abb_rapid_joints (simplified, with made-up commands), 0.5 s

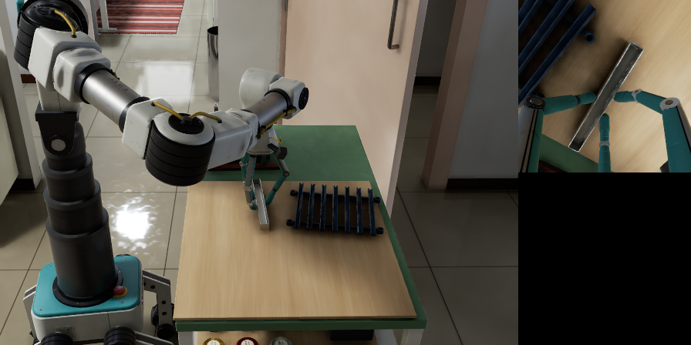R joints 74 55 -83 109 -104 85 56, 460 -197 30, 0 0 -100, -100 5 0, 31, tips 0 -22 199, 19 11 199, -19 11 199. Torso joints 310. Camera 264 -1342 840, 14 83 -53, 99 -16 2
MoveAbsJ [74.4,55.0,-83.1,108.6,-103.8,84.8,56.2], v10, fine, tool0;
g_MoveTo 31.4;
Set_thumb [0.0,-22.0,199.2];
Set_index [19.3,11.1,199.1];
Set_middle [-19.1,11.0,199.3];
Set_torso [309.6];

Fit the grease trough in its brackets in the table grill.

MoveAbsJ [74.0,54.9,-83.3,108.4,-104.2,84.4,56.1], v10, fine, tool0;
g_MoveTo 8.8;
Set_thumb [0.0,-12.2,196.9];
Set_index [9.7,4.2,196.9];
Set_middle [-8.7,3.9,197.1];
